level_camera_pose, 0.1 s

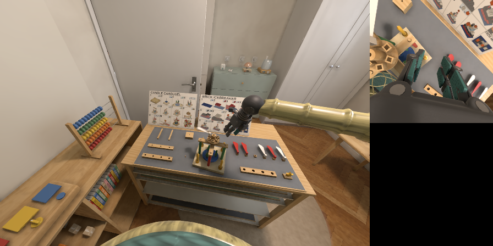R 273 484 547, -9 94 32, 96 0 27, 42. Base. Camera 700, 0 61 79, 100 0 0
R568621387491594532596500527042 B500500500

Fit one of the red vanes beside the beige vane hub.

R578630387498594533600500508042
